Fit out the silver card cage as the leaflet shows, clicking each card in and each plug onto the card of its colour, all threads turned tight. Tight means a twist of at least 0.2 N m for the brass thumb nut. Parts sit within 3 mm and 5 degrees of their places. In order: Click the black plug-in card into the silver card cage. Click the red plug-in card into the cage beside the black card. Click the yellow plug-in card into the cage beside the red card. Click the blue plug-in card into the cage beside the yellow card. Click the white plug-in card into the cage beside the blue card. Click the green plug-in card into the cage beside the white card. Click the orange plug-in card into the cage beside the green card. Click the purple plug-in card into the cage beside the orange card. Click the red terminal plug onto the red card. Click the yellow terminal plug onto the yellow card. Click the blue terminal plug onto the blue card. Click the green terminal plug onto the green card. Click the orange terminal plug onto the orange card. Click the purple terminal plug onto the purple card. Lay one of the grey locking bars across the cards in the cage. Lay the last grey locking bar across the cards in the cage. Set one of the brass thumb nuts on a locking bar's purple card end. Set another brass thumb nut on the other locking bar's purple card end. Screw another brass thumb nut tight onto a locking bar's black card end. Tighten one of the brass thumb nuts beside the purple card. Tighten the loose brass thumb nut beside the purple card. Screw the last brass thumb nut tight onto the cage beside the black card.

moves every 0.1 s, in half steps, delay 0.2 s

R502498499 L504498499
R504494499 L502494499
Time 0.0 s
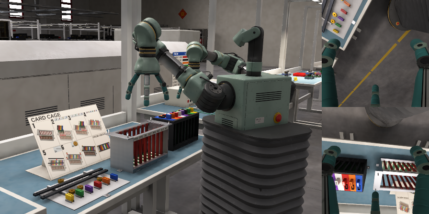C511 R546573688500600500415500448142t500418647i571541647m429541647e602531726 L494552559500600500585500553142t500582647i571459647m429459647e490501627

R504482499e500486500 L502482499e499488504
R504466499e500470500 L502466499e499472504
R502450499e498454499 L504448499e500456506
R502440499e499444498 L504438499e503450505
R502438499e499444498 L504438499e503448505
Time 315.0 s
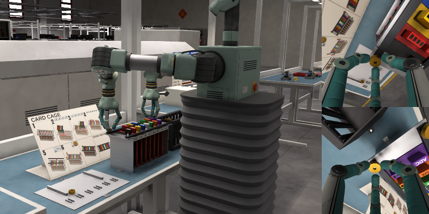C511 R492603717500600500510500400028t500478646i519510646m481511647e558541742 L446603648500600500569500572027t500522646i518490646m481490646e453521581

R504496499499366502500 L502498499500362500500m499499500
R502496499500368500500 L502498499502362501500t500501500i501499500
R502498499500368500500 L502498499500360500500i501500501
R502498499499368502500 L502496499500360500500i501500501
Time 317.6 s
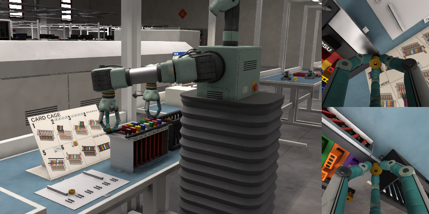C511 R492605717501600499542501591019t500484646i516509647m484508646e555525742 L446605648500600500433500426020t500518646i515491646m484491646e454538578

L504496499500504500500t500478487m529515479
L504494499500510500500
R502496501502504501500 L504494499500516500500
R501496502502508501500 L504494499500540500500
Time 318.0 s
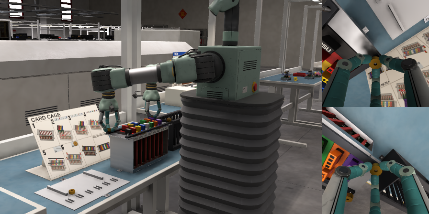C511 R492605717501600499542500591018t500484646i516509647m485508646e555525742 L446605648500600500431500428018t500517645i514491646m484493646e454538578

R501496502502516501500 L504494499500578500500
R501496502502540501500t500519490i475485483m525488484 L504494499500608500500i471519477m531513479
R502496501499578502500t500521488i472484480m528487482 L504494499500624500500
R502496501499610502500t500524486i470483477m530485479 L504494501500626500500
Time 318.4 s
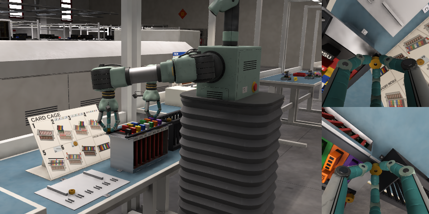C511 R492605717501600500552499585018t500484646i516509646m485508646e555526742 L446605648501600500407500462018t500517645i514491646m484493646e453536578

R503496503500624500500 L504494499500628500500
R503496503500628500500e499534498 L504494499502628501500
R504496501500630500500m530486479 L504494499502628501500m531512479
R504496501502630501500 L504494499500628500500
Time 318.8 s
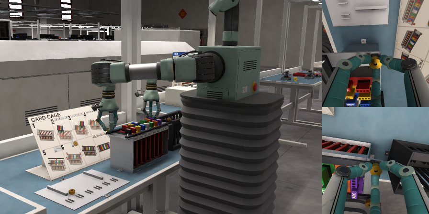C511 R492605717500600500592500539018t500484646i516508646m485508646e556530743 L446605648501600499405501531018t500517645i514492646m484493646e453531579

R504496501502628501500 L504494501499628502500
R504496501500620500500 L504494501499628502500i472520477m532511479
R504496501500606500500 L504494499502628501500
R504496499500590500500 L504494499500622500500i474523478m533509479
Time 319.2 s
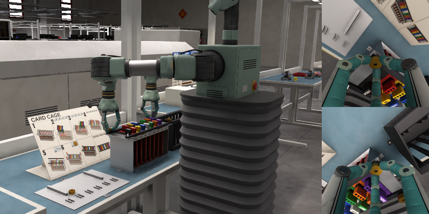C511 R492605717500600500587500451018t500484646i516508646m485508646e557535743 L446605648500600499467501594018t500517645i513489646m484494646e453526580

R504496499500574500500 L502494501500608500500
R504496499500562500500 L502494501500590500500
R504496499500552500500t500518490i474487483m523489486 L504494501500574500500i474524478
R504496499500544500500t500517491i475487484m522489487 L504494501500562500500m528515479
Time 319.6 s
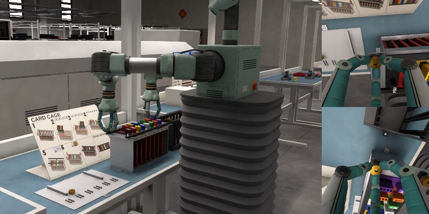C511 R492605717500600500556500417018t500484646i517508646m486509646e558538743 L446605648500600499530500596018t500517645i513489646m485491646e453523581

R504496499500538500500t500520489i472486481m525487484 L504494501500554500500
R504496499500534500500t500519490i473487482m523488485 L504494501502546501500
R505496497500530500500t500518491i474488484m522488487 L506494500502540501500i476525478m527516480
R505496497500522500500t500520489i471486481m524486484 L506494500500534500500
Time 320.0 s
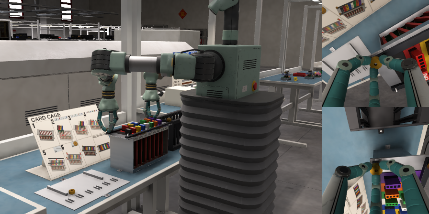C511 R492605717500600500530500405018t500484646i517508647m486509646e558540742 L445605648500600500564500577018t500517645i511489646m487489645e453522581

R505496497499512502500t500522487i468485478m527485481 L506494500500532500500i478526478
Rt500524486i467484476m528484480 L508494500500524500500
L508494500500514500500
Li479527478
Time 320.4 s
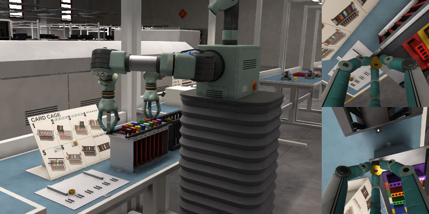C511 R492605717500600500518500402018t500484646i517508647m486509646e558541742 L445605648500600500578500562018t500518645i511489646m486491646e453521581

hold
hold
R504496499500514500500 Li480528478
R504496499500530500500
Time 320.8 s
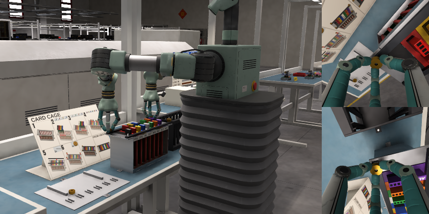C511 R492605717500600500517500402018t500484646i517508646m486509646e558541742 L445605648500600500580500560018t500518645i511489646m486491646e453521581

R505496497500540500500
R505496497500538500500i467485476m527484480
R505496497500534500500 Lt499477487i480529478m528513481
R505496497500530500500
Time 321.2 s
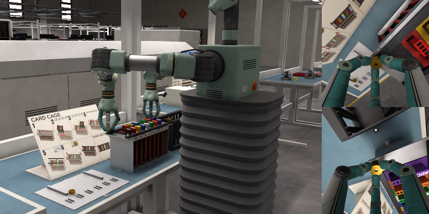C511 R492605717500600500494500400018t500484646i517507646m487509646e559542742 L445605648500600500580500560018t500518645i511489646m486491646e453521581

R505496497500526500500
R505496497500522500500 Lt499477487i481530478
R505496497500514500500t501523486i466487476m526483481
hold
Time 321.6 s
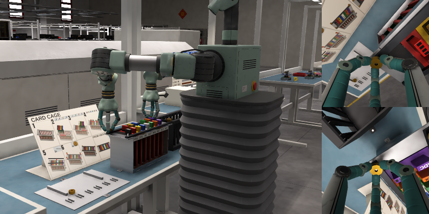C511 R492605717500600500479500402018t500484646i517507646m487509645e559543742 L445605648500600500580500560018t500518645i511489646m486491646e453521581

hold
hold
R505494497499516502500 Lt499476487i482531478m527513482
R505494497499530502500
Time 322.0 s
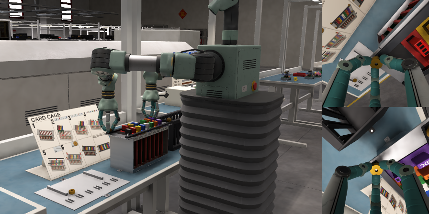C511 R492605717501600500477500403018t500484646i517507646m487509646e559543742 L445605648500600500580500560018t500518645i511490646m486491646e453521581

R505496497500540500500
R505496497500540500500
R505494497500536500500
R505494495499530502500t501523486i465488476m525481481
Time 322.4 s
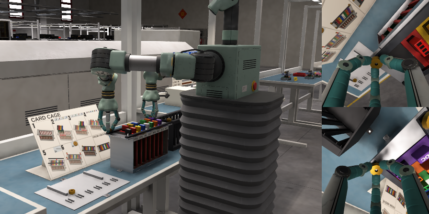C511 R492605717500600500456500410018t500484646i517507646m487510645e559545742 L445605648500600500580500560018t500519646i511490646m486491646e453521581

R504496495500526500500
R504496495500522500500 Lt499476486i483531478m526513482
R504496495500514500500t501523486i464490476m523479481
hold
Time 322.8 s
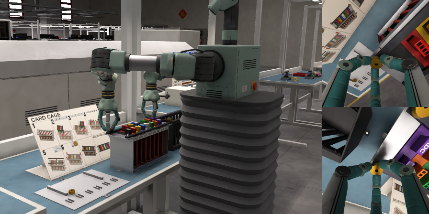C511 R492605717501600500440501420018t500484646i518506646m488511645e559546741 L445605648500600500580500560018t500519646i512490646m486491646e453521581

Rt501523486i463491476m523478481
Rt501523486m523477481
Rt501523486i463492476m523477480
R501494496499502502500t501524486
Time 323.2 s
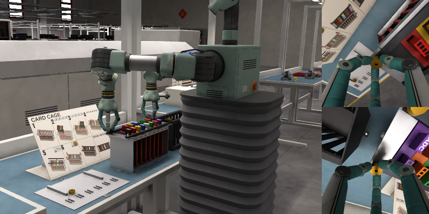C511 R493605717501600500439501421018t500484646i516505646m487511646e559546741 L445605648500600500580500560018t500519646i512491646m486491646e453521581

R501494498499516502500t501524486i465493477m525477479
R500496500499530502500t501523486i466494477m525476479
R500496500500538500500t501523486i465494477
R500494500500538500500t502523486i465495477m524475479 Lt499476486i483530479m526514482
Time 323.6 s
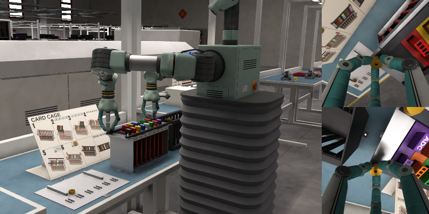C511 R493605717500600500430500429017t500484646i516505646m486512646e559547741 L445605648500600500580500560018t500519646i512491646m486491646e453521581

R500494500500534500500t502523486i465496477m523473478 Lt499476486
R498494499499530502500t502523486i464498477 Lt499476486
R498494499501526502500t502523486m522471478 Lt499475485
R498494499501524502500t502523486i464499477 Lt499475485
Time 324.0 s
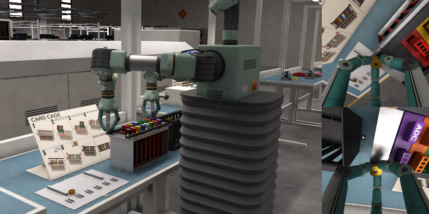C511 R493605717501600500418500443017t500485645i516504645m487513646e559549741 L445605648500600500580500560018t500519646i512491646m486491646e453521581

Rt502523486i463499477m522470478 Lt499475486
R500494500500508500500t502523487i463500477m521470478 Lt499475486
Rt502523487m521469478 Lt499475486
Rt502523486i463501477 Lt499475486i483530480
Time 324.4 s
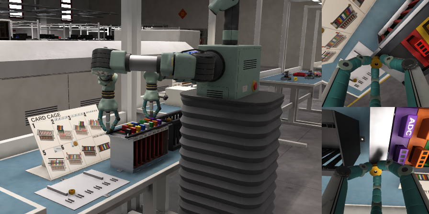C511 R493605717500600500412500452017t500485645i515504645m487512646e559550740 L445605648500600500580500560018t500519646i512491646m486491646e453521582

Rt502523486m521468477 Lt499475486
Rt501518491i470500484m519475483 Lt499481490i484522485m520511488
Rt500506497i491498496m507492496 Lt500493497i494507496m507504496
Rt500499500i501500500m500501500 Lt500501500i501500500m499500500
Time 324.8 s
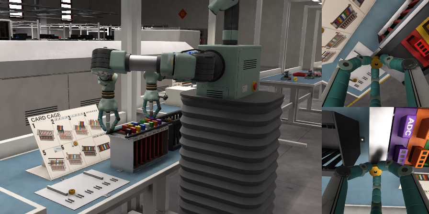C511 R493605717501600500412501452017t500484646i515504645m486512646e559550740 L445605648500600500580500560018t500519646i512490646m486491646e453521582

Rt500498500i502501500m499501500 Lt500502500i502500500m499499500
R500496500t500497500i502503500m497501500 Lt500504500i503500500m498499500
Rm497501500 Lt500505500i504501499m497499499
Rt500498500 Lt500502500i503501499
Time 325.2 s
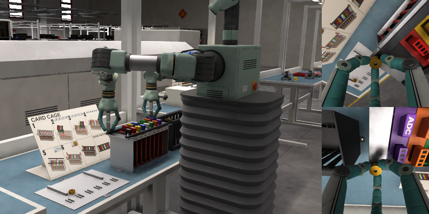C511 R493605717500600500412500452024t500481646i519505646m484514646e559550740 L446605648500600500581500559025t500522646i515486647m483489646e453521582

Ri501502500 Lm498499500
R502492501 L502492499i501501499
R502464499500498500500 L501464496
R505436497500490500500i500500499 L501436488500492500500i499500500
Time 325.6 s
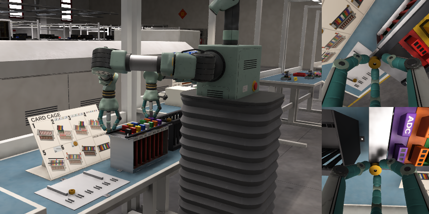C511 R492604717500600500412500452027t500479646i520507646m483515647e559549740 L446604648500600500581500559029t500523646i518488646m481488646e453521582

R510438494500454500500m499499500 L500440463500458500500i502499500m499500500
R515464490500416500500t500499500i500502500m498498500 L500464435500418500500t500501500i503499501m498499500
R518488488500390500500t500498500i500503501 L497488414500392500500i504500501
R518496486500382500500i500504501m498498500 L495496409500386500500t500502501m498499501
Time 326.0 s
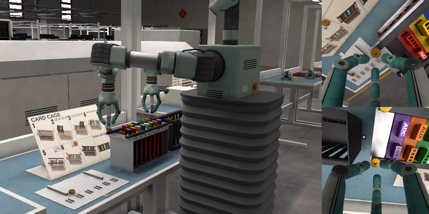C511 R494596716500600500427500432027t500479646i520507645m482514647e559542742 L446596642500600500565500576030t500523646i519487646m480488646e453516575

R518498488500382500500 L495500407500384500500
R518496488500382500500 L495502409500384500500
R520498489500382500500 L493506413500384500500
R520496489500380500500 L490514416500384500500
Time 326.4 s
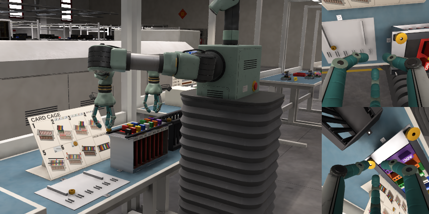C511 R497595714500600500503500400029t500477646i519511646m480512647e560536744 L444596623500600500487500599034t500525647i521488647m478487647e455518557

R520498489500380500500 L484522423500384500500
R520498489500382500500 L481532428498384499500
R520498489500382500500 L475542433498384499500
R520496489500382500500 L472550438500384500500
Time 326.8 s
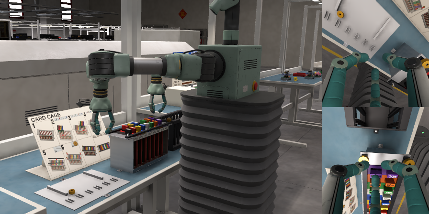C511 R500596712500600500571500430029t500477646i519511646m480512647e562531746 L440601609500600500423500564034t500525647i521488647m478487647e458524544

R518496488500380500500 L469554441500384500500e515536469
R520496489500380500500e500480500 L468556443500384500500e513534475
R520498489500380500500 L468558443499384502500e512532480
R522500490500382500500 L468562443499384502500e511536484
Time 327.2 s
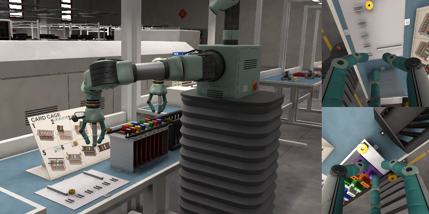C511 R503595709500600500600500499029t500477646i519511646m480512647e562526746 L434612598501600500400501495034t500525647i521488647m478487647e461530537

R520496489500382500500 L466560445499384502500
R520496489501382498500 L466558445500384500500
R520498489501380498500 L466558445500384500500
R518498488500380500500 L468560443500384500500
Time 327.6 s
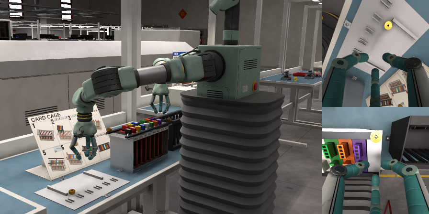C511 R506595707500600501573500568029t500477646i519511646m480512647e563522746 L427624588501600500430500429034t500525647i521488647m478487647e464537533

R520498489498380499500 L468560443499384502500
R520496489500382500500 L469560448499388502500
R522498490500382500500 L476562460499412502500
R520498489500382500500 L485562473499442502500
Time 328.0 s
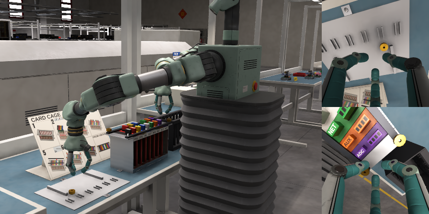C511 R509595705500600501506499600029t500477646i519511646m480512647e563517746 L421636578501600500495500400034t500525647i521488647m478487647e466544532

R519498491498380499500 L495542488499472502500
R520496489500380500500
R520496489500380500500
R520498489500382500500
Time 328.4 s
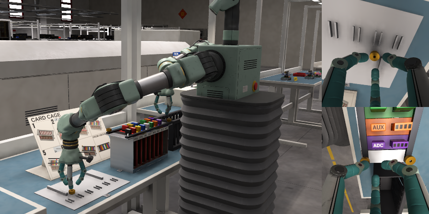C511 R512595703500600500442500582029t500477646i519511646m480512647e563512746 L419643575500600500513500401034t500525647i521488647m478487647e466549534

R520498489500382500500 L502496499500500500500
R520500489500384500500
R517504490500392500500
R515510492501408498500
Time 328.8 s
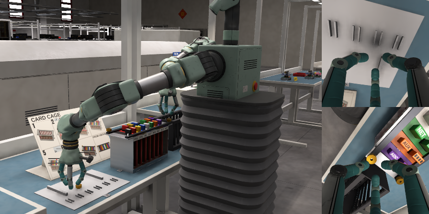C511 R515595701500600500401500511029t500477646i519511646m480512647e563508745 L419643575500600500514500401034t500525647i521488647m478487647e466549534

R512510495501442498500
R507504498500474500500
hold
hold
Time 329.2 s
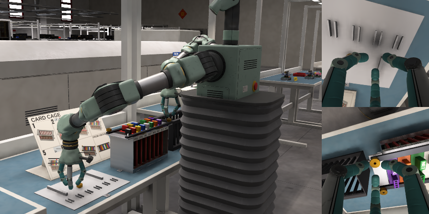C511 R517597700500600500403500477029t500477646i519511646m480512647e562506744 L419643575500600500513500401034t500525647i521488647m478487647e466549534

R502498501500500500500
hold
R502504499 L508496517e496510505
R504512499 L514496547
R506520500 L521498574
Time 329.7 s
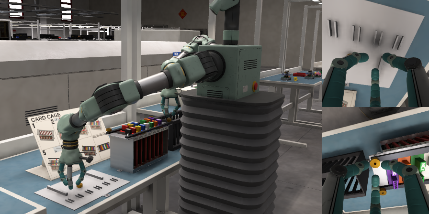C511 R517597700500600500403500477029t500477646i519511646m480512647e562507744 L419643576500600500514500401034t500525647i521488647m478487647e466549534

R504520501499498502500 L523492588
R504522501 L521496572
R504520501 L513498541
R502512499500500500500
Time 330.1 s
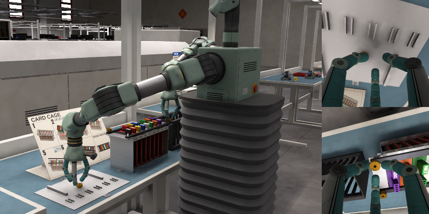C511 R517602700500600500403500476029t500477646i519511646m480512647e562510744 L423643590500600500513500401034t500525647i521488647m478487647e463552541

hold
hold
hold
R504498501
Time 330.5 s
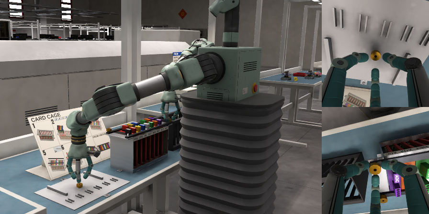C511 R517603700500600500403500476029t500477646i519511646m480512647e561511744 L423643591500600500513500401034t500525647i521488647m478487647e463552542

hold
hold
hold
L504496501
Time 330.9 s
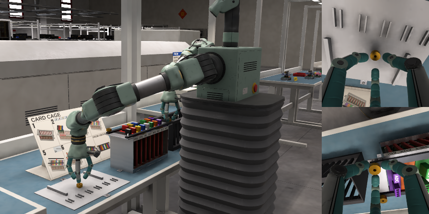C511 R517603700500600500403500476029t500477646i519511646m480512647e561511744 L423643591500600500513500401034t500525647i521488647m478487647e463552542

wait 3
L502502501
L502510501
L504522501
L504528501
L502528499
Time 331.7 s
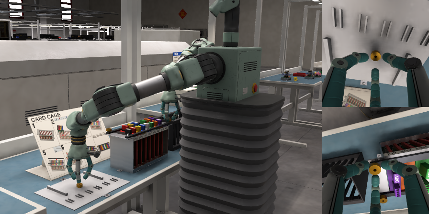C511 R517603700500600500403500476029t500477646i519511646m480512647e561511744 L423645592500600500513500401034t500525647i521488647m478487647e463553542

L502520501
L504514499
L504508501
hold
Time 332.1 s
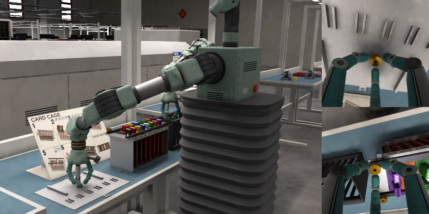C511 R517603700500600500403500476029t500477646i519511646m480512647e561511744 L423650592500600500513500401034t500525647i521488647m478487647e463556544

hold
hold
R504498501500504500500t500503501i497499501m504498500 Lt500495500i497502500m504503500
R504498501500508500500t500504501m504497500 Li496503500m505503500
R504498501500512500500t500505500i496498500m504497500 Lt500494500i496503500
